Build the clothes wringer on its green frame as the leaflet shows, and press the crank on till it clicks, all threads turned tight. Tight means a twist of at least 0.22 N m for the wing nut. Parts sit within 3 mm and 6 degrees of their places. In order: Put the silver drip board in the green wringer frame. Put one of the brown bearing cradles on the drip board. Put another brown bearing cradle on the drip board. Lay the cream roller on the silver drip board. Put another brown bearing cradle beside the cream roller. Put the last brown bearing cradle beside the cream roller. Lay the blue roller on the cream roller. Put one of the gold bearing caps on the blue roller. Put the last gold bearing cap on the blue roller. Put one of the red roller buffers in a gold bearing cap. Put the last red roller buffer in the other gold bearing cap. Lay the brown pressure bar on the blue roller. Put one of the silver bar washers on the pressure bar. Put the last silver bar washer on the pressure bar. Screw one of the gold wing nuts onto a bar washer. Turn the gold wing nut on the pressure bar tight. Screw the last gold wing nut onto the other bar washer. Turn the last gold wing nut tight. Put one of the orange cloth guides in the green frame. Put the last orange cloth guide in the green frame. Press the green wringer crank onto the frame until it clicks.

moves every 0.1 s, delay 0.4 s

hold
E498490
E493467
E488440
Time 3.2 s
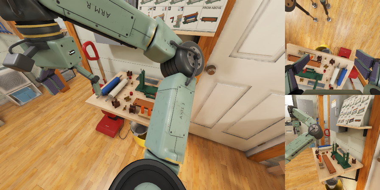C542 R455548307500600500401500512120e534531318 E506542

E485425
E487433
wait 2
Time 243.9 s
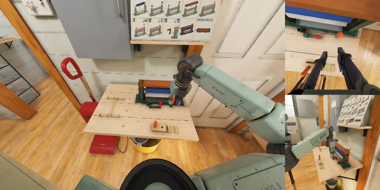C543 R551604343501599515599498512030e598564262 E521543

R468503478500486502500
R478504486500492502500
R485504491500496501500
R491503495500498501500
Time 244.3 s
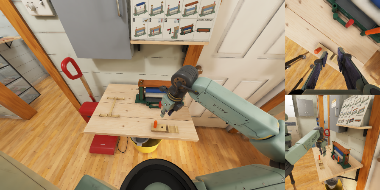C543 R534606325492599514584499555030e600571255 E521543

R495502497
R497501498
hold
hold
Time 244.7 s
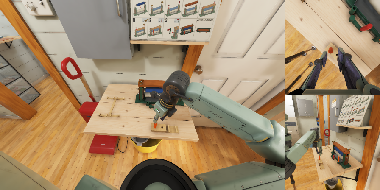C543 R525607319490599514577499564030e600572257 E521543

hold
R499511500500499500500
R497521500
R497522501
R499517501
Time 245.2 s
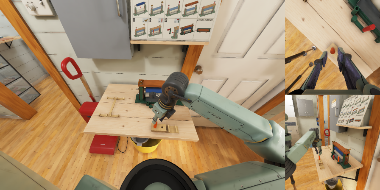C543 R524607319489598513577500564030e600572257 E521543

R500510501
R500506500
hold
R500501500
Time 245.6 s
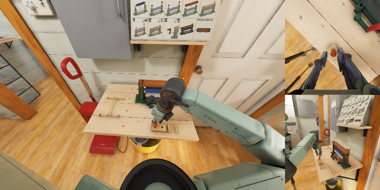C543 R523614319489599513576500565030e600576258 E521543

hold
R500500500500500500480
hold
hold
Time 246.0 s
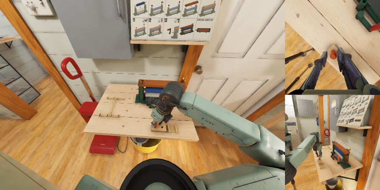C543 R523617319489598513576500565030e600577257 E521543

hold
hold
hold
R500500500500500500493
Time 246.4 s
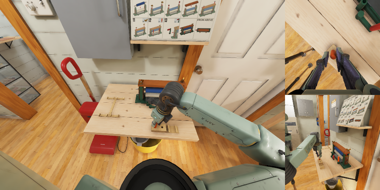C543 R523617319489598513576500565019e600577257 E521543

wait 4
R500490500
R499480502500502500500
R497477510499511500500
R494479521498521500500
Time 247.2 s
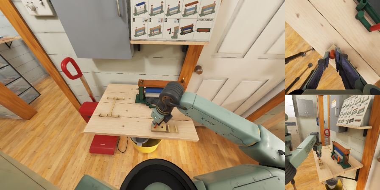C543 R523617319489598513576500565016e600577257 E521543

R488480538498529499500
R483481553499534499500e478461553
R482486561500535499500
R484492564502535499500
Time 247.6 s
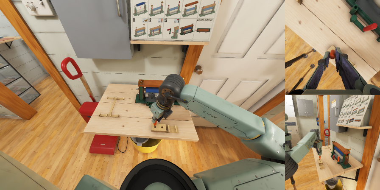C543 R523610322490599513583501556016e600572260 E521543

R490498561503533499500
R495503553503530500500
R500506538503524500500
R503508522502517500500
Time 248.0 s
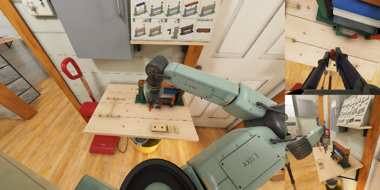C543 R516603344498599514599500511016e591557280 E521543

R503508509502509500500
R501508503501504500500
R500506500
R500504500
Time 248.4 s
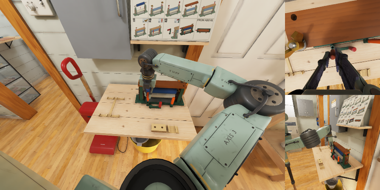C543 R515604363505599516596500472016e581550295 E521543

hold
hold
hold
hold
